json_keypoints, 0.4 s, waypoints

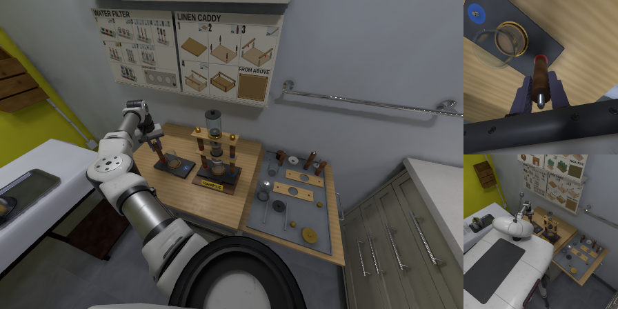R 784 426 118, 0 0 -100, -54 84 0, 24. Base. Head 4 47. Camera 250 6 673, 68 5 -73, 7 -100 0
{"arm": {"points": [784.0, 425.9, 238.2, 796.4, 407.8, 118.2, 772.4, 444.9, 118.2]}, "base": [0.0, 0.0, 0.000], "head": [0.071, 0.820]}

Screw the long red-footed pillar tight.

{"arm": {"points": [783.9, 425.9, 240.2, 799.5, 403.8, 120.2, 769.3, 448.8, 120.2]}, "base": [-0.1, 0.0, 0.000], "head": [0.069, 0.819]}
